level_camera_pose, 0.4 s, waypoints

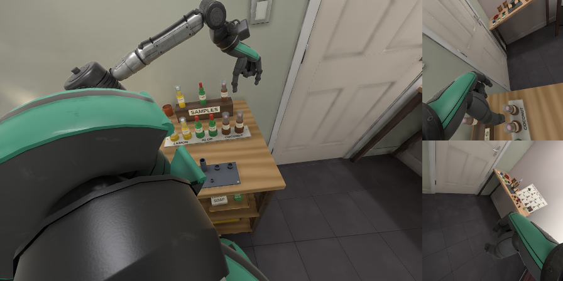R 488 193 -205, 0 100 0, 73 0 69, 10, tips 15 29 125, 15 65 125, 6 43 74, -10 40 66, -21 39 59. L 99 223 475, 0 100 0, -90 0 -44, 50, tips 15 -2 125, 15 -91 126, 6 -43 74, -10 -40 66, -21 -40 59. Base. Head 57 42. Camera 465, -7 71 70, 100 10 0
R622548199500600500573500569010t500500500i500500500m500500500r500500500l500500500 L525556369500600500410500456050t500500500i500500500m500500500r500500500l500500500 B500500500 E500500

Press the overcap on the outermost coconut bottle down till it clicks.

done
